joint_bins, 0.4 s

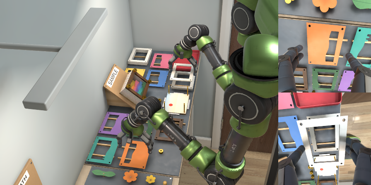R joints 48 -4 126 29 -93 140, 368 -461 84, 1 0 -100, -100 -2 -1, 105, tips 0 -61 146, 12 61 147, -12 61 147. L joints -28 3 112 -18 -80 -154, 490 38 49, 0 0 -100, 100 1 0, 113, tips 0 66 146, 12 -65 147, -12 -65 147. Torso joints 593. Base. Camera 158 946 1128, 24 -74 -63, -97 -24 -8

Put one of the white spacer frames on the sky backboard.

94 111 151 110 135 156 182 128 128 128 128 128 128 128 128 128 128 128 128 128 128 128 229 128 128 128 128 128 128 128 128 128 128 128 128 128
